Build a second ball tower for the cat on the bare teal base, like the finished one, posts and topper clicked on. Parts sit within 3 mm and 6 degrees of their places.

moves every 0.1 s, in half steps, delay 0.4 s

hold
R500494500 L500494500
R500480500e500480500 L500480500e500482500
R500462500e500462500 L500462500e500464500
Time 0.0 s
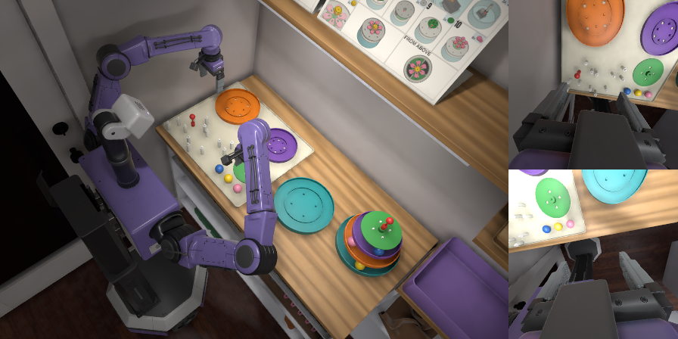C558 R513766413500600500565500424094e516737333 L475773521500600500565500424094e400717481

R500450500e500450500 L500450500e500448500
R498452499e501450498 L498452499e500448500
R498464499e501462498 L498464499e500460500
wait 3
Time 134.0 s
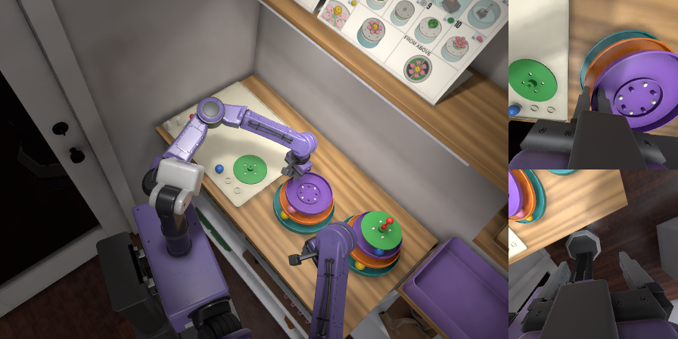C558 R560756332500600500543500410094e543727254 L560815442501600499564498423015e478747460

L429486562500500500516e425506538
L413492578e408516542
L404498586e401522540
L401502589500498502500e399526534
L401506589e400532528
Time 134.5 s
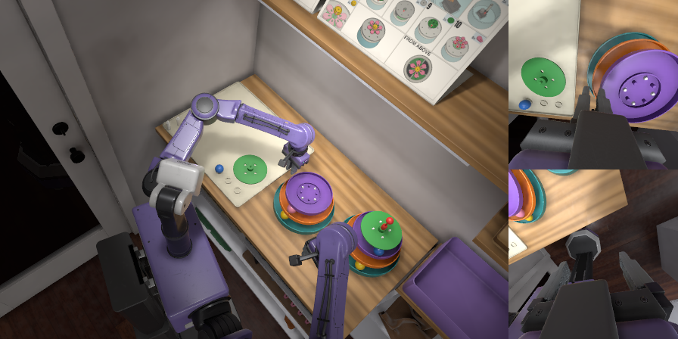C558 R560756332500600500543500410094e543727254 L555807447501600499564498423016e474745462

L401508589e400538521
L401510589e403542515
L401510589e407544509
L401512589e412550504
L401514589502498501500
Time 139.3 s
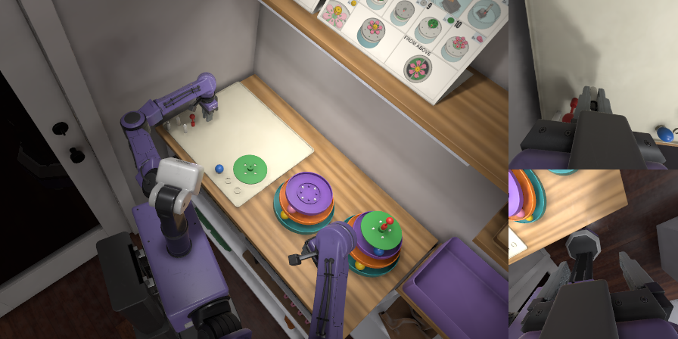C558 R560756332500600500543500410094e543727254 L470831524500600500565500424015e410778465

L601458410
L603462410
L603464410
L602466408
L602468408
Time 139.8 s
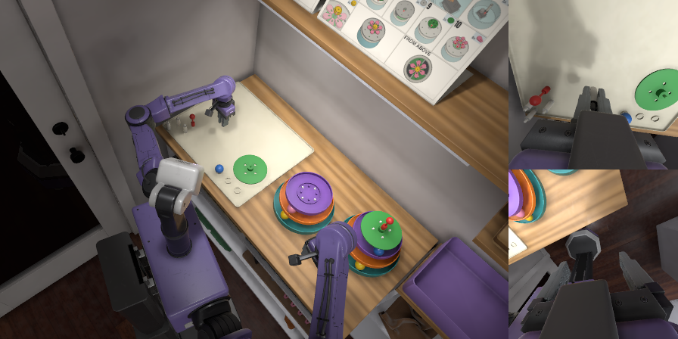C558 R560756332500600500543500410094e543727254 L490819507500600501565501424015e415772468

L602470408
L605474409
L605474409
L605476409e601450484
L604476407e604456478
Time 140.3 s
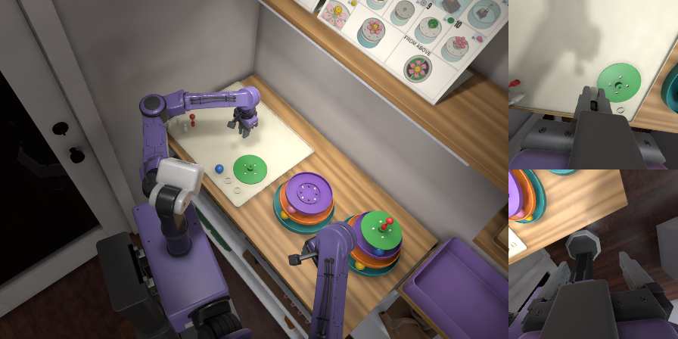C558 R560756332500600500543500410094e543727254 L512811487499600500565501424015e430760472

L604480407e606462471
L606480407e608464462
L606482407e608470456
L609484408e608478448
L607486409e608484439
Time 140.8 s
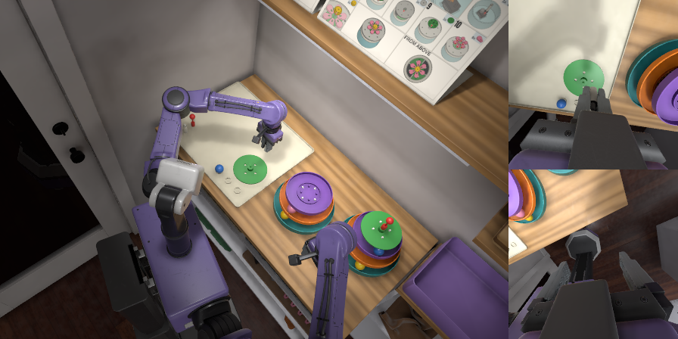C558 R560756332500600500543500410094e543728254 L535805467499600500565501424015e451748470

L607490409e606492432
L603494410e601500427
L598498415e594508424
L584506427e581514430
L570510441e565518438
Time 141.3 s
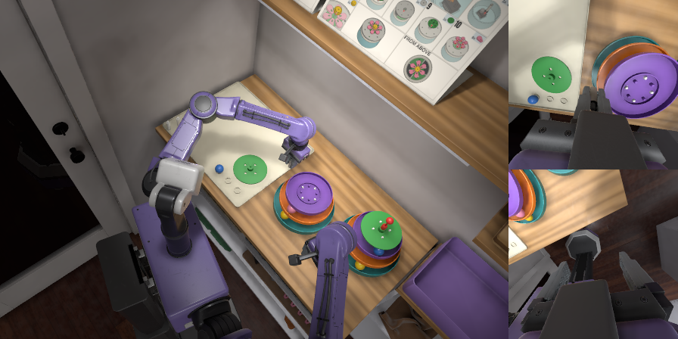C558 R560756332500600500543500410094e543727254 L560801444499600500565501424015e480741456

L551518458
L534522473
L519526487
L507526496
L502520500
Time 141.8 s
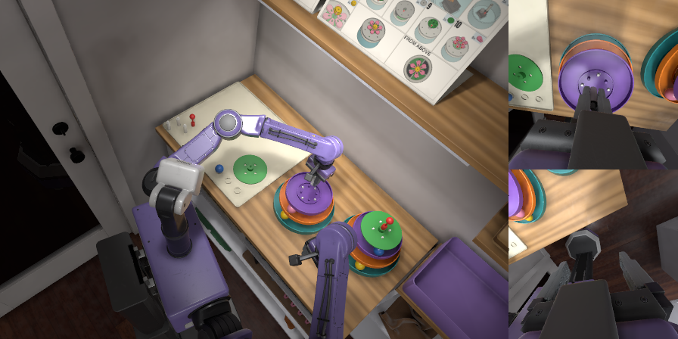C558 R560756332500600500543500410094e543727254 L577801428499600500565501424015e495743444

L500512502
L500506500
hold
hold
hold
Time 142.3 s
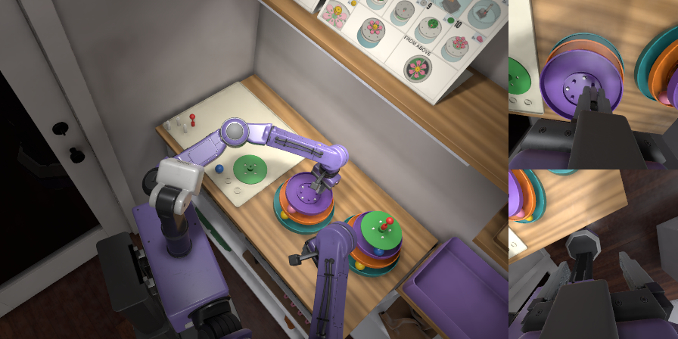C558 R560756332500600500543500410094e542727254 L582807425500600500565500424015e500746440

L500508500
L498514500
L498520500
L498518500
L500518500
L500518500
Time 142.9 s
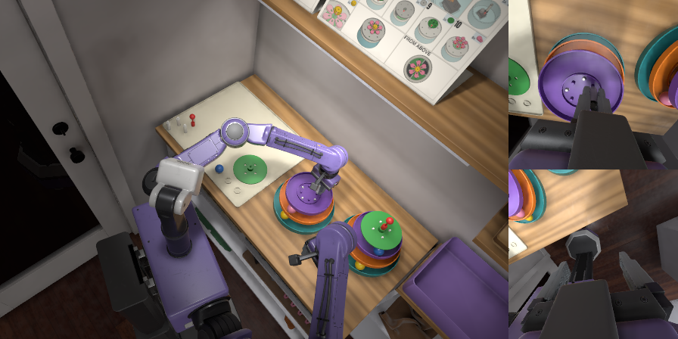C558 R560756332500600500543500410094e543728254 L582808425500600500565500424015e500746440

L500520500
L500520500
L500524500
L500530500
L500530500
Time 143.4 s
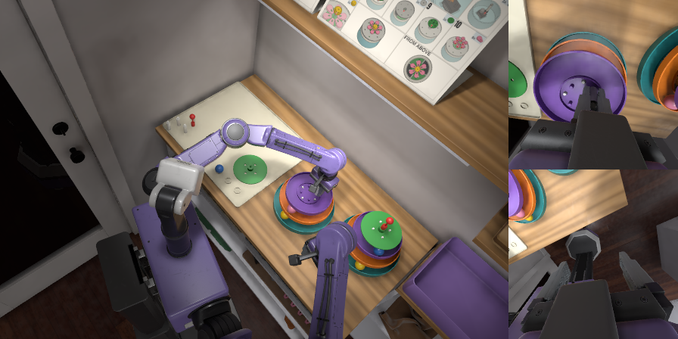C558 R560756332500600500543500410094e543728254 L582812425500600500565500424015e500748440

hold
hold
hold
L500514500e500510506
L500502500499500502513
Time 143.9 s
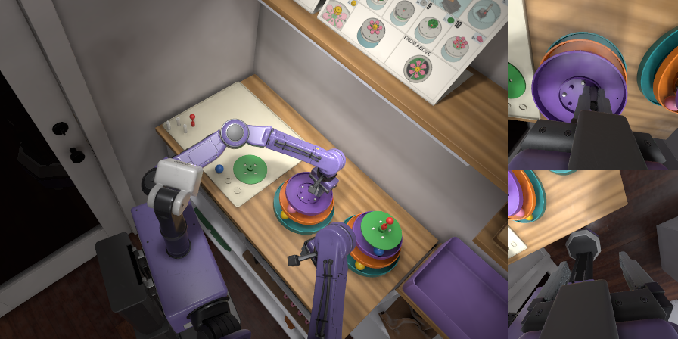C558 R559756331500600500543500410094e543727254 L582813425501600500566500424015e500748440

L500500500
hold
hold
L498492499
L500476500
L500456502
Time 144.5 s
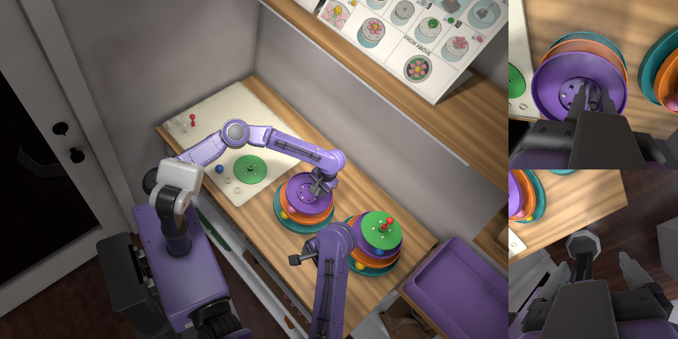C558 R560756332500600500543500410094e543728254 L582813425500600500565500424028e500749441

L500438500
L496434501
L482442509
L461458524e463476532
L431474546e435476562
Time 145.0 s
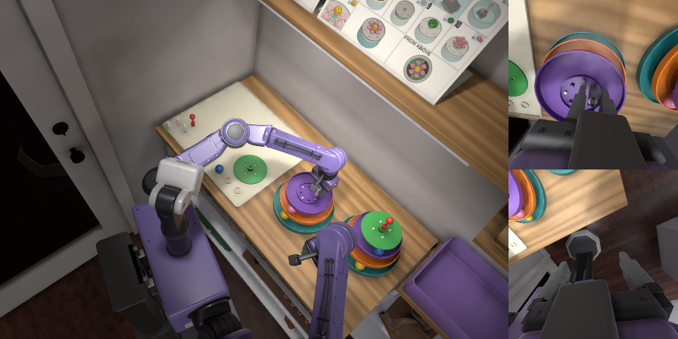C558 R560756332500600500543500410094e543727254 L582809425500600500566500424028e500747440

L407486563500500500503e411480581
L388492572e394484587
L381500574e387494583
L379504574e383502573
L381510576e382512565
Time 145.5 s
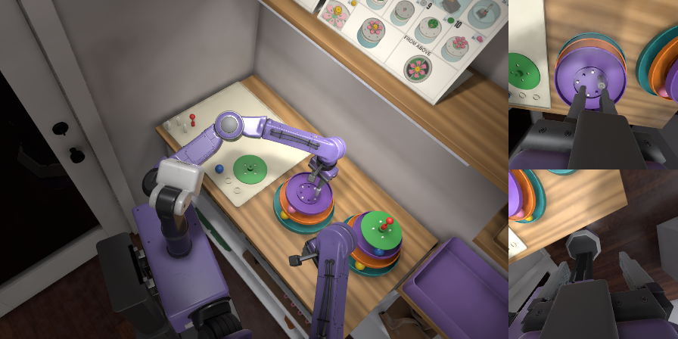C558 R560756332500600500543500410094e543727254 L574798430500600500566500424028e489740448

L381512576e380522557
L381516576e380532549
L381516576e376540540
L381518576e378550531
L381518576e380560522
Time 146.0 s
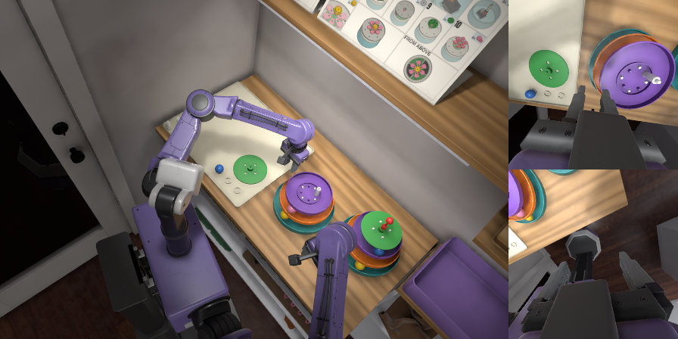C558 R560756332500600500543500410094e543727254 L551798444501600500565499424031e469740462

L381520576e380570514
L381522576e386580504
L381522576
L381526576
L383526575
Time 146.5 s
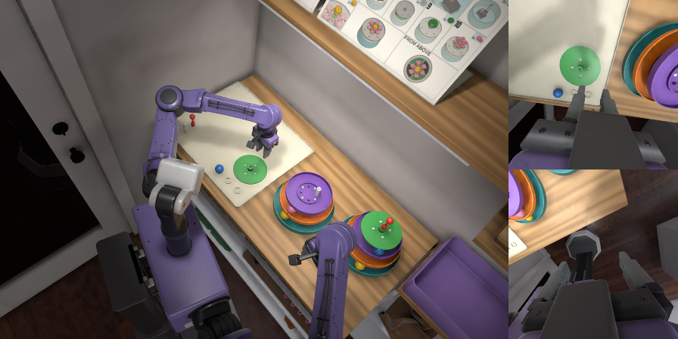C558 R560756332500600500543500410094e543728254 L525801461501600500565499424031e441749471

L383528573
L383528575
L381528576
L381530576
L383534573e444546452
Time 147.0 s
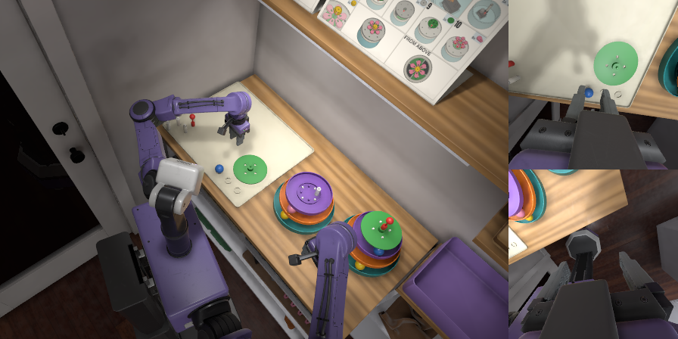C558 R560756332500600500543500410094e543728254 L500806477501600500565499424031e417769469

L383536573e447528454
L384538573e450512457
L388538572e461518462
L399540565e471516468
L413540555e481518476
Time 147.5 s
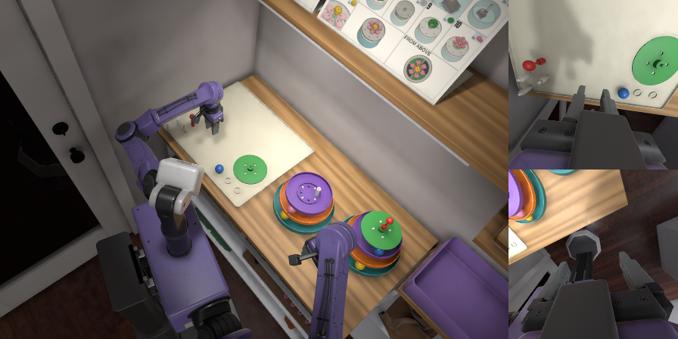C558 R560756332500600500543500410094e543727254 L472813495501600499565499424031e401789458

L434538542
L452536531
L473534517
L485532508
L497522503
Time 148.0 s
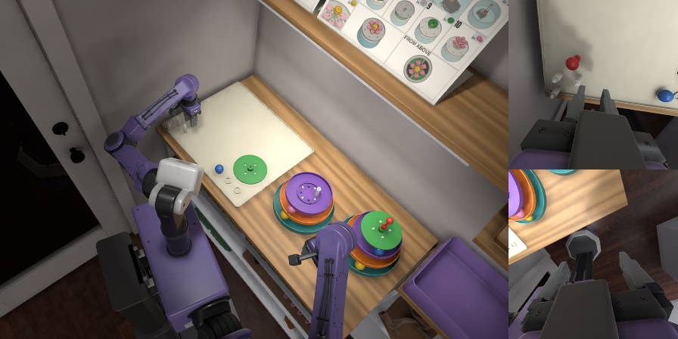C558 R560756332500600500543500410094e543727254 L452820508501600499565499424031e395792452

hold
hold
hold
L500516500
L500534500
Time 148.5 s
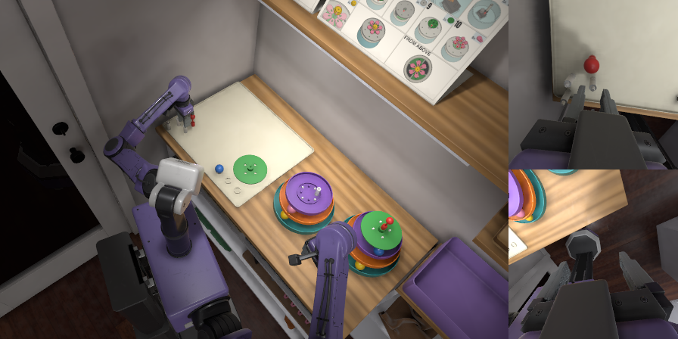C558 R560756332500600500543500410094e543727254 L445828512500600500565500424031e395796449

L500550500e507532488
L500554502
L500548502
L500536500
hold
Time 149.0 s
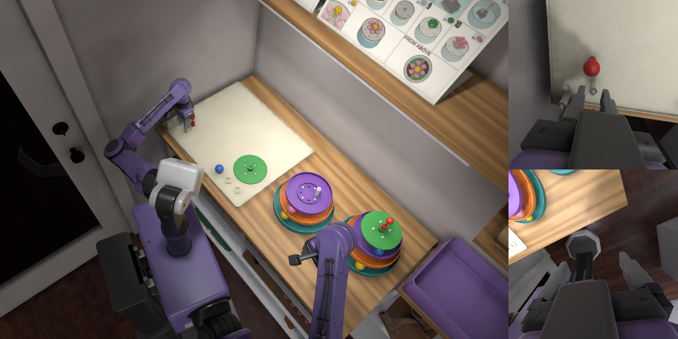C558 R560756332500600500543500410094e543727254 L445832512500600500565500424031e395797449

L500508498
hold
L500500500500500500469
hold
hold
